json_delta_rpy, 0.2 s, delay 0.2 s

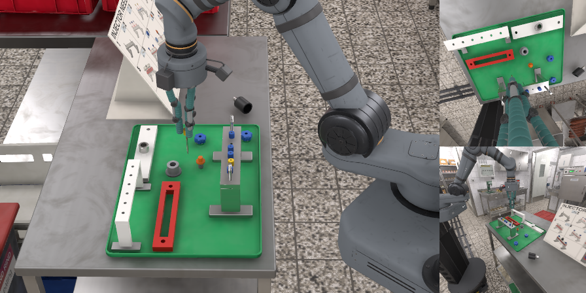R 581 117 203, 1 1 -100, 94 -35 1, 12. Camera -260 906 1090, 53 -56 -63, -74 -67 -3

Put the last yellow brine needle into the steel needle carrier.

{"arm": {"position": {"x": -11.0, "y": -41.1, "z": -0.7}, "grip": 0.07}}
